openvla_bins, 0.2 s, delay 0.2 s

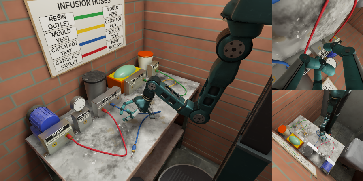R -61 141 862, -78 61 11, -47 -47 -75, 37, tips 0 29 107, 22 13 152, -22 13 153. Base. Camera 705, 0 -82 -57

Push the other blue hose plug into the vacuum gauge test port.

137 148 111 144 95 99 63 128 128 128 128 128 128 128 128 128 128 128 128
